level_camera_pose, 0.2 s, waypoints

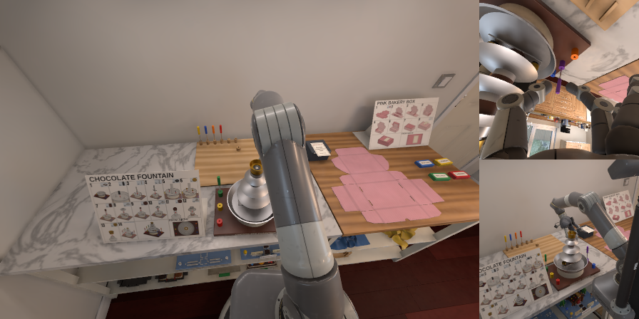R 159 589 539, 23 82 -52, 83 12 55, 26, tips 0 -26 176, 30 124 158, 0 23 178, -30 122 159. Base. Camera 782, 0 71 70, 100 0 0
R540647385523582448583512555026t500500500i500500500m500500500r500500500 B500500500

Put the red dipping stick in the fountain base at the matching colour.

R533646394517589457565523572026i500500499m500501500r500503497
